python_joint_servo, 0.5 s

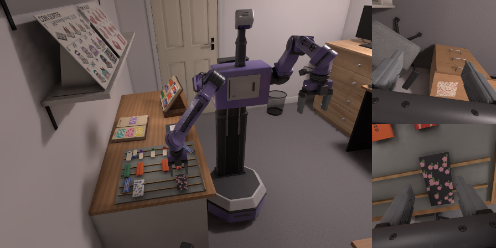R joints 117 -9 -42 93 73 -58 -45, 489 -441 72, -1 0 -100, -1 100 0, 66. L joints 144 -4 15 54 30 -109 49, 589 139 410, 0 0 -100, 0 100 0, 94. Torso joints 739. Base. Camera 1396 -439 884, -86 5 -51, 11 99 -8
right.servo_j([2.040, -0.151, -0.726, 1.630, 1.266, -1.016, -0.793])
right.gripper.move(0.066)
left.servo_j([2.511, -0.070, 0.256, 0.947, 0.518, -1.905, 0.862])
left.gripper.move(0.094)
torso.move(0.739)
base.move(0.000, 0.000, 0.000)

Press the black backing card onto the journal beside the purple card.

right.servo_j([2.013, -0.148, -0.716, 1.569, 1.264, -1.027, -0.751])
left.servo_j([2.510, -0.070, 0.256, 0.944, 0.520, -1.908, 0.863])
